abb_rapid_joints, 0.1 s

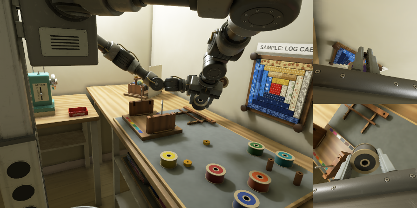R joints 87 57 -111 116 -31 -7 -85, 512 -234 980, 31 52 -79, 73 -66 -15, 55. L joints 57 4 -100 45 34 -10 5, 776 -30 982, 87 -50 0, 17 29 94, 8. Torso joints 827. Base. Camera -32 -771 1206, 51 80 -31, 85 -52 4
T_ROB_R: MoveAbsJ [87.5,57.2,-111.2,115.7,-31.3,-7.4,-84.7], vmax, fine, tool0;
T_ROB_R: g_MoveTo 55.4;
T_ROB_L: MoveAbsJ [57.4,3.7,-100.0,45.5,34.2,-10.1,4.7], vmax, fine, tool0;
T_ROB_L: g_MoveTo 8.4;
Set_torso [827.5];
Set_base [0.0,0.0,0.0];

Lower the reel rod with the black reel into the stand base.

T_ROB_R: MoveAbsJ [85.5,59.9,-108.2,109.2,-23.1,1.9,-90.1], vmax, fine, tool0;
T_ROB_R: g_MoveTo 45.5;
T_ROB_L: MoveAbsJ [57.3,3.5,-99.9,45.1,34.3,-9.7,5.0], vmax, fine, tool0;
T_ROB_L: g_MoveTo 0.0;
Set_torso [828.7];
